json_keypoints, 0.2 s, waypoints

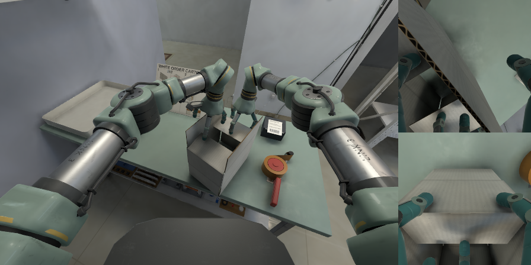R 644 -183 192, -13 11 -98, -94 -33 9, 100, tips 0 -58 147, 50 29 146, -51 29 146. L 610 -38 238, 8 11 -99, 65 75 14, 132, tips 0 74 147, 66 -37 146, -63 -37 147. Base. Head 0 46. Camera 109 -1 708, 69 0 -72, 0 -100 0
{"right": {"points": [659.9, -197.1, 310.1, 700.7, -163.7, 186.6, 587.4, -203.3, 197.2], "thumb": [0.0, -58.1, 146.7], "index": [50.3, 29.0, 146.3], "middle": [-50.8, 29.2, 146.5]}, "left": {"points": [600.0, -51.7, 356.9, 659.4, 19.1, 248.8, 560.8, -95.3, 227.4], "thumb": [0.0, 73.5, 146.9], "index": [66.3, -37.2, 145.9], "middle": [-63.3, -36.6, 147.0]}, "base": [0.0, 0.0, 0.000], "head": [-0.001, 0.800]}

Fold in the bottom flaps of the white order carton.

{"right": {"points": [660.0, -196.8, 309.6, 700.5, -163.8, 186.1, 588.1, -203.2, 196.7], "thumb": [0.0, -57.4, 146.7], "index": [50.2, 29.6, 146.0], "middle": [-49.3, 28.6, 146.5]}, "left": {"points": [604.0, -55.1, 336.7, 659.3, 8.9, 228.0, 572.1, -92.8, 208.1], "thumb": [0.0, 73.2, 147.2], "index": [56.2, -35.2, 147.9], "middle": [-63.5, -36.9, 146.9]}, "base": [0.0, -0.2, 0.000], "head": [0.002, 0.800]}
